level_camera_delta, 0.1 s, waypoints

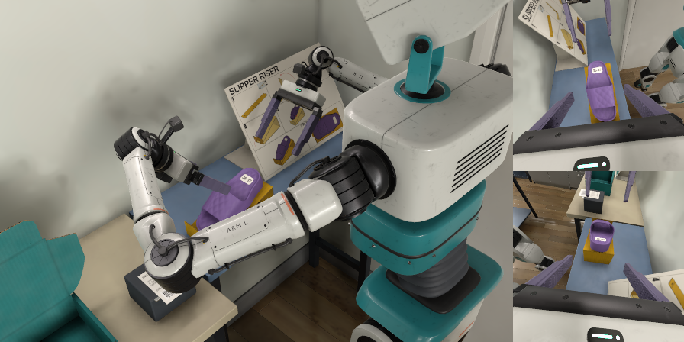R 11 796 1183, -50 71 -50, -71 0 71, 126. L -168 771 1006, 47 73 49, 70 2 -71, 122. Base. Camera 964, -4 60 80, 100 6 0

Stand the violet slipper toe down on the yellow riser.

done
